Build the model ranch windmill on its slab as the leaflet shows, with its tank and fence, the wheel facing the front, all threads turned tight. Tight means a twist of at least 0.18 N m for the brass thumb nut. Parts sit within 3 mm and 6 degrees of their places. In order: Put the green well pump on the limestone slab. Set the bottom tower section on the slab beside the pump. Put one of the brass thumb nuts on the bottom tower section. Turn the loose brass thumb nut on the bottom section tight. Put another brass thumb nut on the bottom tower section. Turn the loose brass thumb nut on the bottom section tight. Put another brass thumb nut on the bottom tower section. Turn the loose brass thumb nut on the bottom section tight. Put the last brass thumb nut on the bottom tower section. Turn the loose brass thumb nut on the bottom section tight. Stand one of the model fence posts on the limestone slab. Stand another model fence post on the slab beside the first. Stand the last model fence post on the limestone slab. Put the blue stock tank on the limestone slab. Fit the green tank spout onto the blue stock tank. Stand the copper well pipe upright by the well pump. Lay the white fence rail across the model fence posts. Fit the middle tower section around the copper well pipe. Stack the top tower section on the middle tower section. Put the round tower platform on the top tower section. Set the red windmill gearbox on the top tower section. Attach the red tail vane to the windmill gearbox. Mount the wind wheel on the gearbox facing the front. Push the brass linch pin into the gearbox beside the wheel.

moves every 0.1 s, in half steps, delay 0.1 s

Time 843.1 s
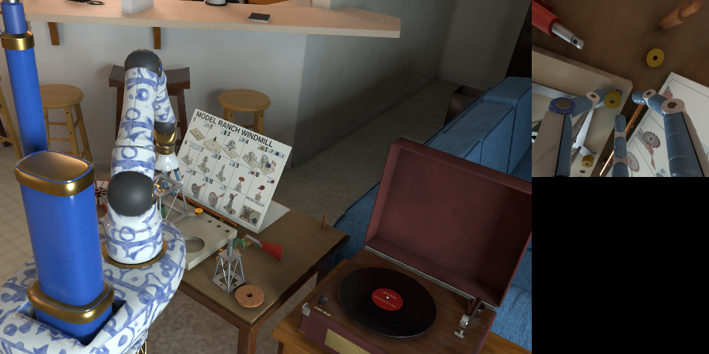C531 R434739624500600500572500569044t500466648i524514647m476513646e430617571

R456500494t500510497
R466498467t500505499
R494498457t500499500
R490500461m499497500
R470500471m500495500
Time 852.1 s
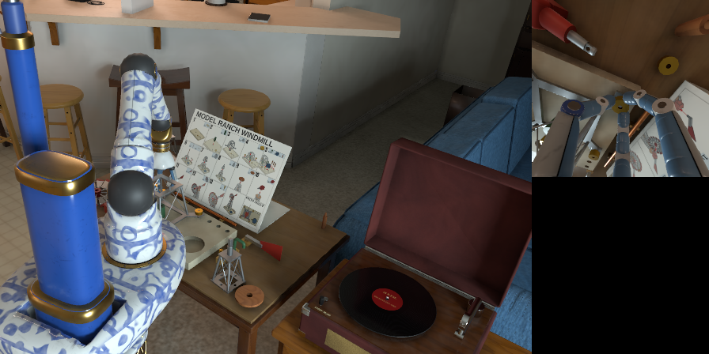C531 R432739620502599487576507565018t500483645i517502645m489513645e427619572

R501496502500540500500t500523487i465493478m524476478
R501496502500538500500i465495478m523474478
R503496501499538498500
R503496501499540498500i464497478m523472478
R503496501502540499500m522471478
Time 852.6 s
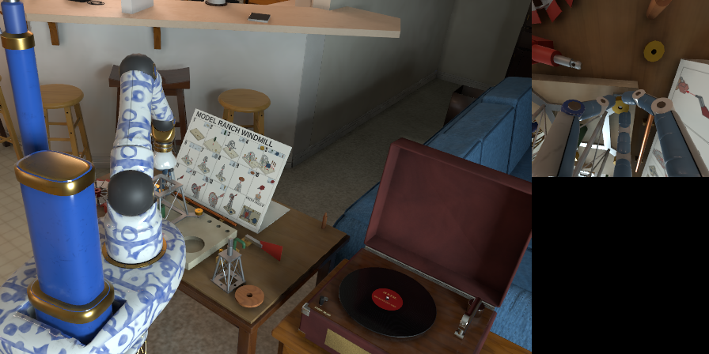C531 R432739620498599487594507535018t500484645i517502645m490514645e426619572

R503496501502538499500i463498477m522470477
R503496501500528500500
R503496501500520500500t501523487i463500478m521469477
R503496501500516500500
R502496499500514500500t501523487i463502478m520468477
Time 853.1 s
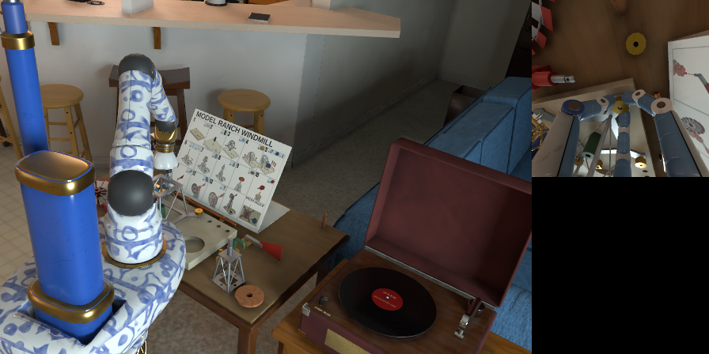C531 R432739620495599488599506509018t500483645i516502645m489513645e426619572

R500500500500498500500t501523486i462502478m520467476
Rt501523486i462503478
Rt501523486m520466476
Rt501523486i463503478
Rt501523487i463503478m521466475
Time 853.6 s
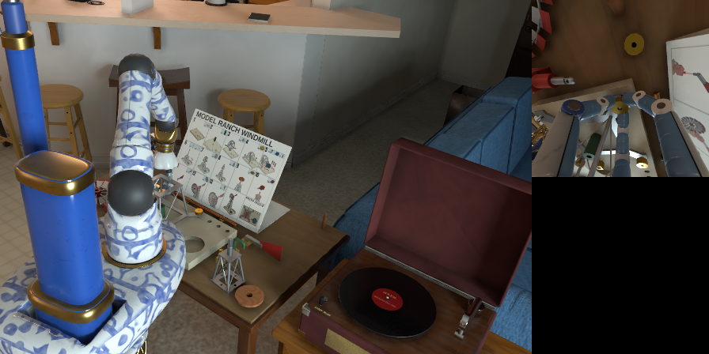C531 R432739620495599488599507510017t500483645i515503645m487512646e426619572

Rt501516491i471499484m520475482
R501498497t500505498i492499497m506493497
R501498497500502500500t500499500i501500500m501501500
Rt500499500i501501500m499501500
Rt500498500i501502500m498500500
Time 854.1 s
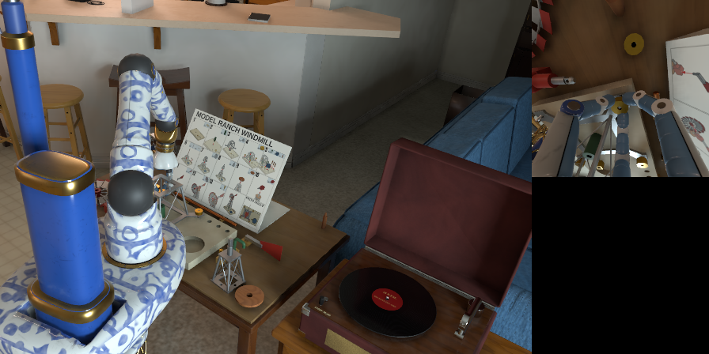C531 R432739620495599488599507510021t500482646i517503646m486514646e426619572

Rt500498500m497500500
Rt500493500i506506500m493502500
Rt500493500i507509500m493501500
Ri506509500m494500500
Rt500498501i502505501
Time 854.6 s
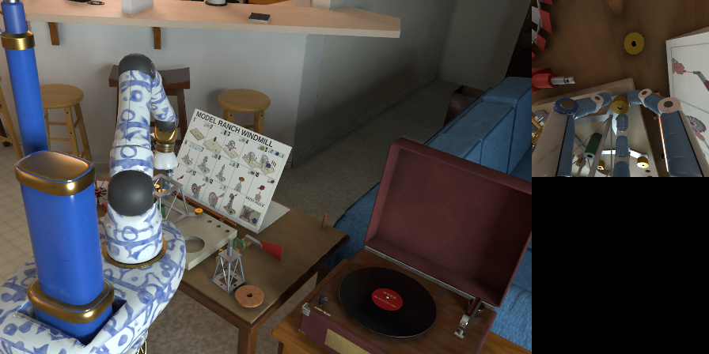C531 R432739620495599488599507509036t500474646i523511646m479515646e426619572

hold
Rm499499500
R500494500
R502472503500498500500
R502454511502494499500
R496454524504480500500
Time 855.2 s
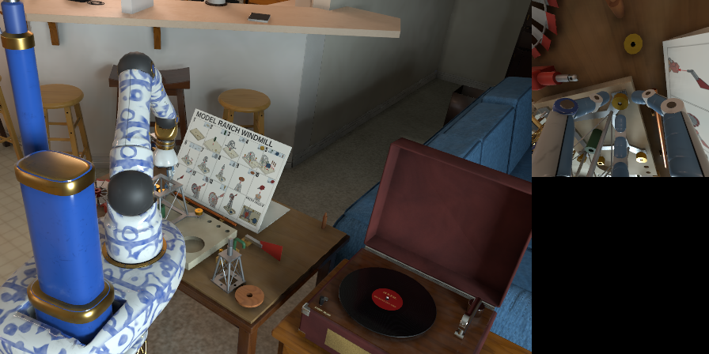C531 R432734621495599489599506511038t500474647i524513647m477513646e426616570

R490464537507462500500
R485482547510446501500
R478496551512438500500
R473510547512438500500
R471522541512440500500
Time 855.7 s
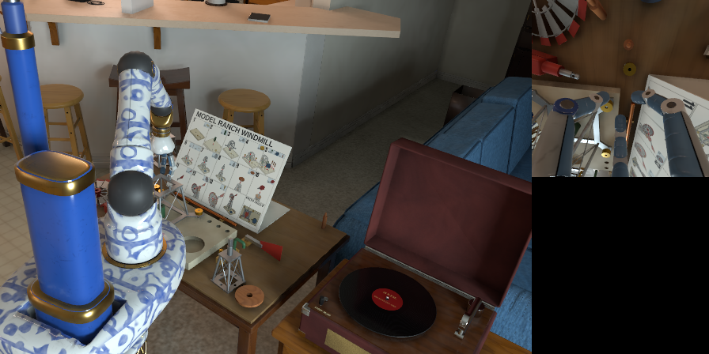C531 R428730633499600496583503556038t500474647i524513647m477513646e426618572

R476534529510448501500
R481538519507460500500
R489538509504476500500
R495534503503488501500
R498520501
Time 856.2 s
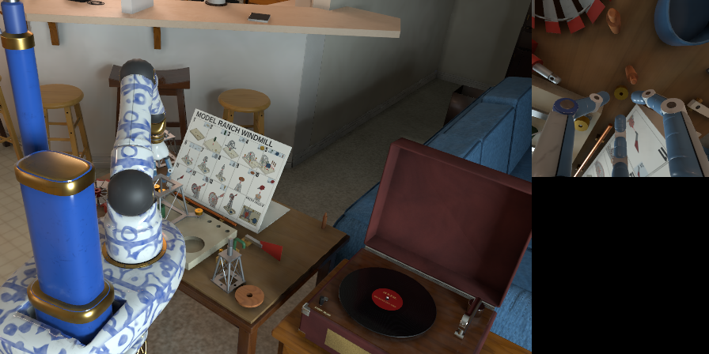C531 R424739638500600501561499580038t500474647i524513647m477513646e426625576

hold
hold
hold
hold
R500514500502492499500
R498526501502486499500
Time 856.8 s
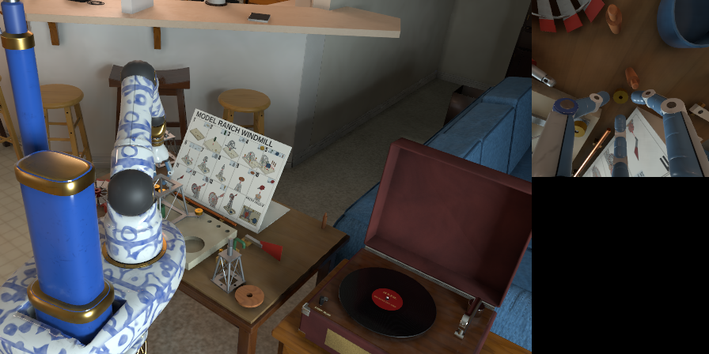C531 R424741638500600502559498581038t500474647i524513647m477513646e426626577

R498530501500490500500
R500524500500496500500
R500512500
hold
hold
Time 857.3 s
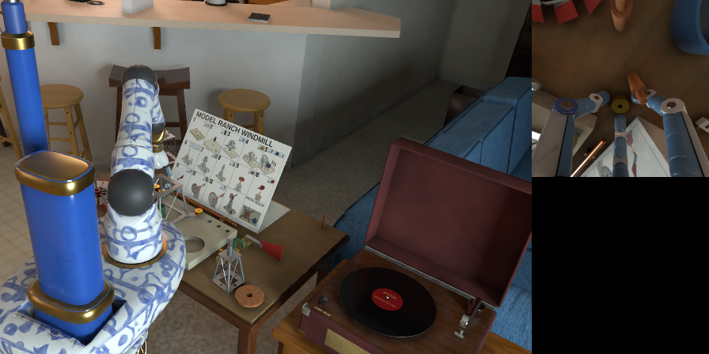C531 R423746638500600502555498584038t500474647i524513647m477513646e426629578

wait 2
Rt500505500i495498500m504498500
hold
Rt500505500i495497500m504498500
Rt500505500i495497500m504498500
Rt500505500i495497500m504498500
Rt500505500i495497500m504498500
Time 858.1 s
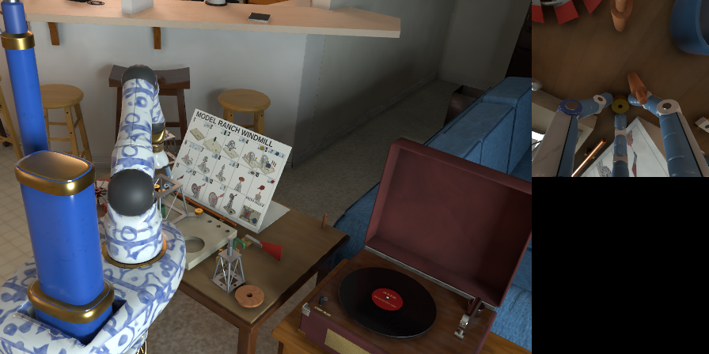C531 R423746638500600502555498584025t500480647i518510647m482511646e426629578

Rt500500499i499500499m504497500
Rt500502499i498498499m500499500
Rt500506497i492495496m505497497
Rt500510496i487492494m509495495
Ri488493494
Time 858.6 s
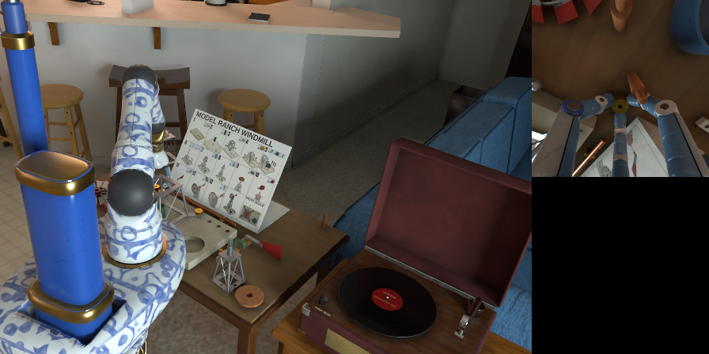C531 R423746638500600502555498584022t500481647i517510647m484510647e426629578

hold
Ri490493495
hold
hold
R502478499500498500500
R506456494
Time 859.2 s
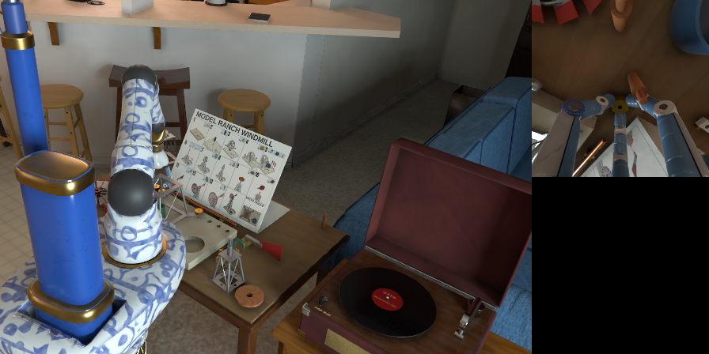C531 R424745638500600502554498584020t500482646i515509647m484509646e426628578

R508442483500494500500
R507440470500486500500
R492438446500474500500m510494495
R474440424499462498500t500510496i488492494m511494494
R458446409497452499500t500511496i487491493m513493494
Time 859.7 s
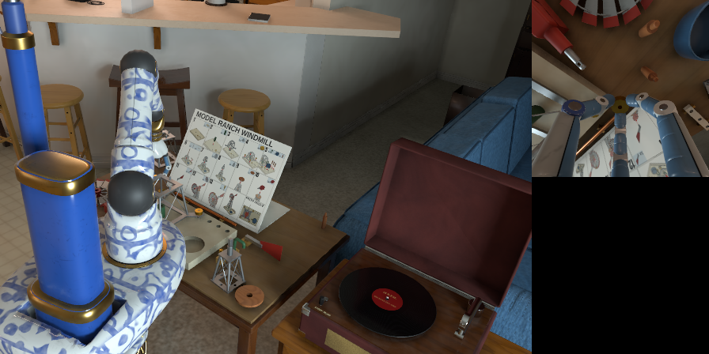C531 R422729627500600503538497593020t500482646i515509647m484509646e427612566

R445456400497444499500t500512495i486491492m513493493
R445466395497438499500
R450478392497432499500m513492493
R461494399497432499500
R473506411497432499500
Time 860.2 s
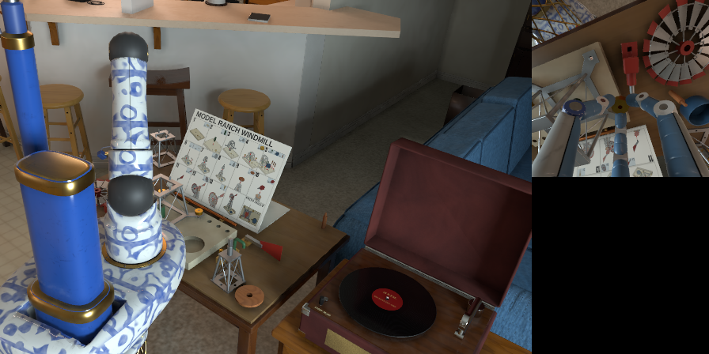C531 R409722600500600503481498598020t500483647i515509647m485509646e426598549

R484520425497436499500
R492530441498442501500
R499536461498452501500
R501538476498462501500
R502536487500476500500
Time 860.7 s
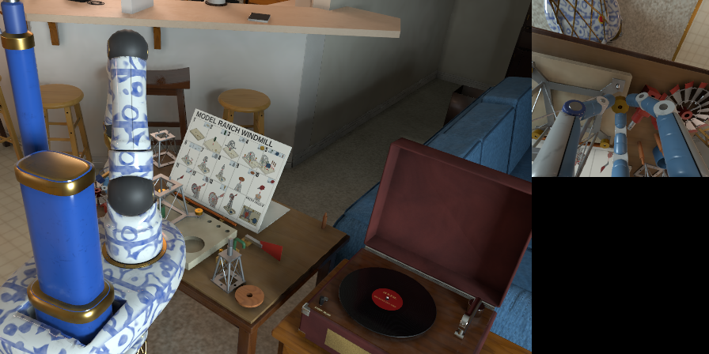C531 R406730586500600502437499577020t500483647i515509647m485509646e427598549

R501532494500488500500t500510496i488492494m510493495
R501520497t500511495i487491493m512492494
Rt500510496i488492494m510493495
Rt500508496i490493495m509494496
hold
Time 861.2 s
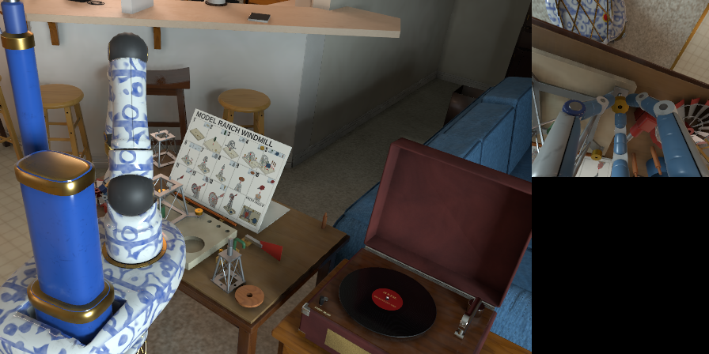C531 R406735585500600501432499574020t500482647i516509647m484509646e426600552

hold
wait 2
R500500500
R501504502497500499500
R501506502496500498500
R500504500
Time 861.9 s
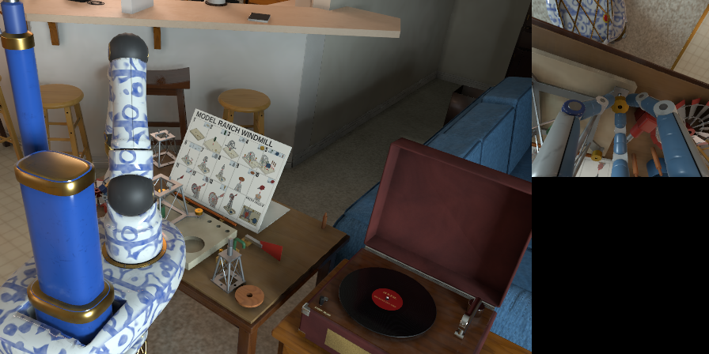C531 R406735585500600500433500574020t500482647i516509647m484509646e426601553

R500504500
R500504500
R500504500
R500504500
R500506500
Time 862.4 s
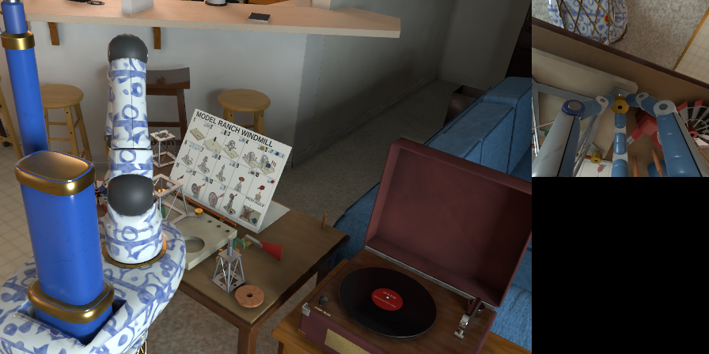C531 R406736585501600500433500574020t500482646i515509647m484509646e425602554

R500508500t500510496i488492494m511493494
R500498500t500512495i487491493m513492493
hold
hold
hold
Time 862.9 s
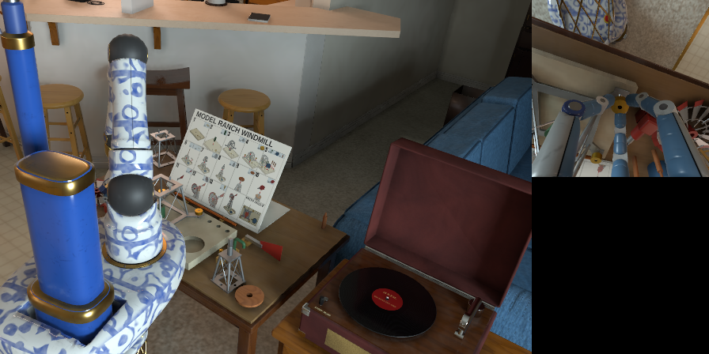C531 R406736586501600500433501574020t500482647i515509647m484509646e425602554

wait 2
Rt500508497i491494496m509495496
R499502498
hold
R500502500t500509496
hold
R500502500
